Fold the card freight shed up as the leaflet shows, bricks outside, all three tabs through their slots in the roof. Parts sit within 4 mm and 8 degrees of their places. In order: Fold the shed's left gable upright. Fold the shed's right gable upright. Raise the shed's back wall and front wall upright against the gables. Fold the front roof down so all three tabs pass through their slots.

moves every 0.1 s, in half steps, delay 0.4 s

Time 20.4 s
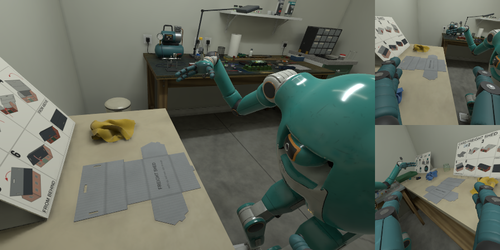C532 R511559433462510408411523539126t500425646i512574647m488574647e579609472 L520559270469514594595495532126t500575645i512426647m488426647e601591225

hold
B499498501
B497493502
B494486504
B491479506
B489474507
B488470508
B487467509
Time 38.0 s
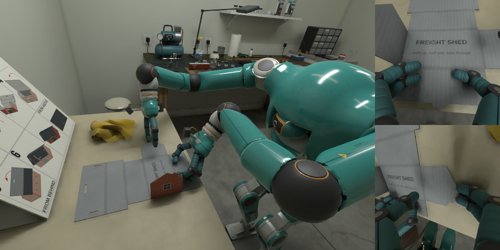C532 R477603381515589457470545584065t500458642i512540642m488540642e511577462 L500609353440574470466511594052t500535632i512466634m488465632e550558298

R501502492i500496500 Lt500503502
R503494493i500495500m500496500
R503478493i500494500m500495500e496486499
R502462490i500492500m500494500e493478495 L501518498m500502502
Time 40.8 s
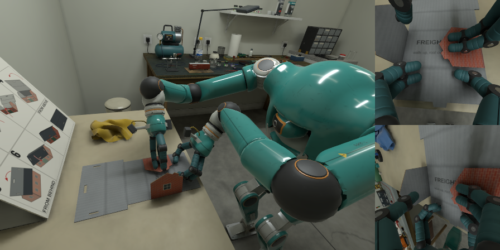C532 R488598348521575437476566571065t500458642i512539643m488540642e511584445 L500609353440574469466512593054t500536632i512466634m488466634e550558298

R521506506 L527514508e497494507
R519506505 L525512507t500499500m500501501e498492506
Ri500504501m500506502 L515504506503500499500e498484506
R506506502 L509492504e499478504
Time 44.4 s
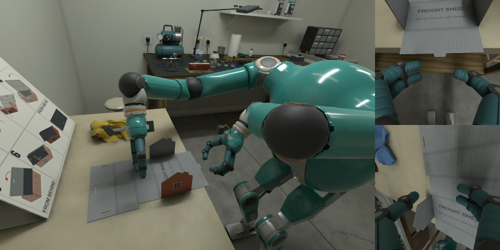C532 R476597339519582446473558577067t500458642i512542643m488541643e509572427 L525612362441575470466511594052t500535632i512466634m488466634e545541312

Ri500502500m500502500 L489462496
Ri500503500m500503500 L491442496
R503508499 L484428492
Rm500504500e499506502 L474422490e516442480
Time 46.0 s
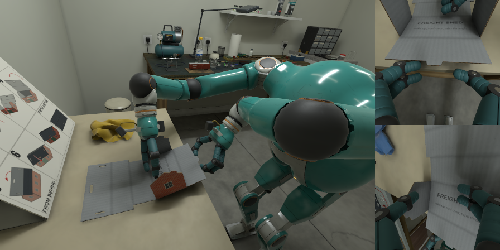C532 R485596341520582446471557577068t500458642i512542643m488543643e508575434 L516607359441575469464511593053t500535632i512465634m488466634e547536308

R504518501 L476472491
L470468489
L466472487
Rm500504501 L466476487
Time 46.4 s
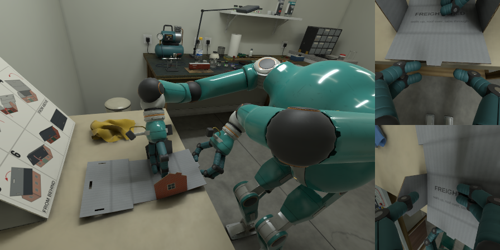C532 R489600342520582446470557576066t500458642i512541643m488541643e509579437 L517612359441575469464511593053t500535632i512465634m488466634e546540309

Ri500503501m500505501 L466484487e507482492
Ri500504501 L470490489
Rm500506501 L481496493i500501501
Ri500505501 L496498499
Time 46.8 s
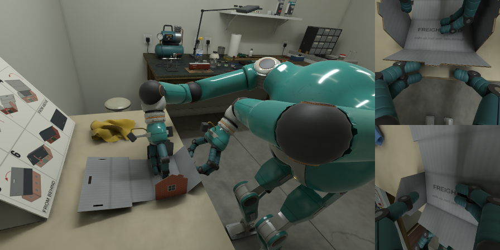C532 R490601343520582447470557576063t500458642i512539642m488538642e509579437 L511606357441575469464511593053t500535632i512465634m488466634e548536306

Rm500507501 L521498508i500500501
Ri500505501 L541490515t500502503i500495506m500496505
Rm500508501 L539464517t500509511i500489513m500491511
Ri500506501m500508500 L521440512t500513512i500488513
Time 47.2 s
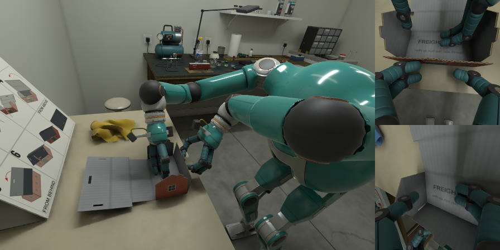C532 R490601343520582447470557577063t500458642i512539642m488538642e509580437 L506603355441575469464511593052t500535632i512466633m488466634e549533304

L486446497502500501500t500510509i500490508m500494506
Rm500508500 L458468482504500501500i500496502m500495503
Rm500508500 L443500475504500501500m500496502
Ri500506500 L444526477i500500499
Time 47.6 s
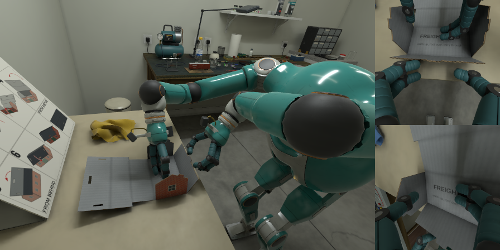C532 R490601342520582447470557576064t500458642i512539643m488539643e509580437 L512600358441575469465510593060t500538636i512461640m488461639e549531306

L456546481
L469554486t500501500e492532499
Rm500508501 L479550492e495524502
Ri500506501 L489538496
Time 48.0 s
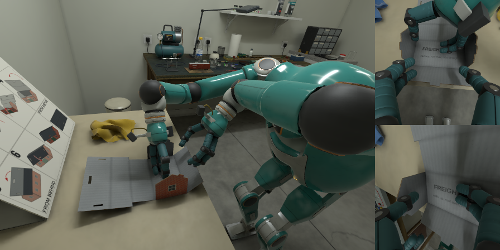C532 R490601342520582447470557576065t500458642i512540643m488540642e509580437 L506593355440575471464508593079t500548645i512452647m488453646e551528302

L494532498
R497508501 L496522499
R496490500 L500514500
R486470497 L500514500
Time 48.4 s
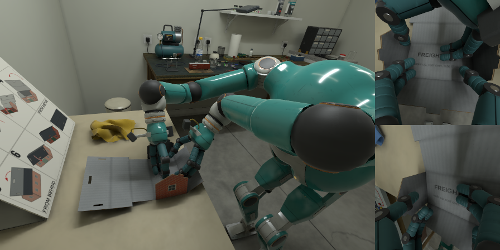C532 R490601342520582446470557576066t500458642i512541642m488541642e509579437 L498603352440575471465508593079t500549645i512452647m488452646e550534301

R456456486i500501500m500502500
R427454479500504500500i500496500m500495500 L501514498501500496500
R413464493500514500500 L499512497506498485500m500502501
R412478514499524502500m500495500 L495512496512498474500
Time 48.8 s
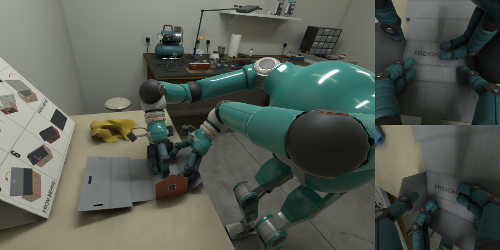C532 R490600342520582447470557577069t500458642i512544643m488544643e509579437 L497606352439574471464508593079t500548645i512452647m488452646e549537301

R413490538499530502500 L493512495514496469500
R418496555499532502500 L495512496513496471500t500502501
R422508567500530500500 L497514497509498482500
R432518567500526500500 L501514498m500503500
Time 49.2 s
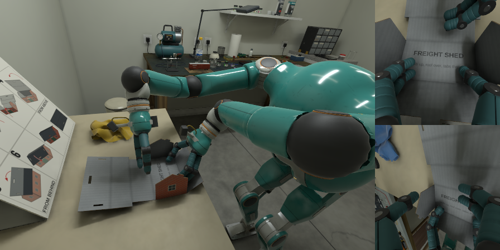C532 R477591340519582446474557578069t500458642i512543643m488544643e507569429 L497606352442577472465507593079t500548645i512452647m488451646e549537301

R458536548500516500500e499512536
R482546525499508502500 Lt500502500
R495534509502504501500
R497512503
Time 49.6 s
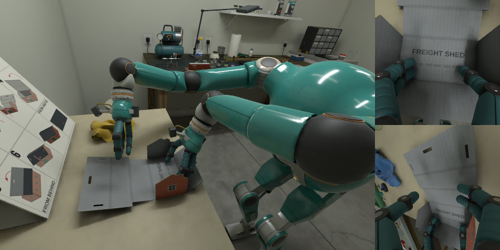C532 R459590351506582443492558581067t500458642i512542643m488542643e506566434 L496606351457588479465506593079t500548646i512452647m488451647e550537298

Lt500502500m500503501
Lt500502500
Lm500503501
hold
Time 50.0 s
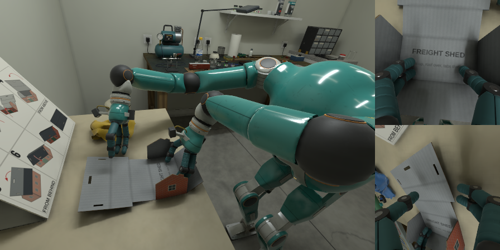C532 R453598357501582443499557582067t500458642i512542643m488542643e506570439 L496606351457588479465505593079t500548646i512452647m488452646e551537298

R498502499 Lm500504501
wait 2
Lt500502500
hold
R498502499 Lm500504500
R496508492500502500500
R494518483500506500500 Lt500502500
R497520469500508500500
R509510454
R515490461496494505500t500497503i500501503m500501503
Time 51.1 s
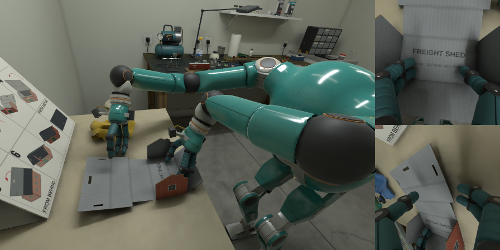C532 R453598357501582443499557582067t500458642i512542643m488542643e506570439 L496606351457588478464506593080t500549645i512452647m488452647e551537298

R518470481492480510500m500502503
R517456500489472513500t500496503i500504503m500503504
R518454504487468512500 Lm500504501
R518462504487468512500t500496501i500504500m500501502 Lt500502501
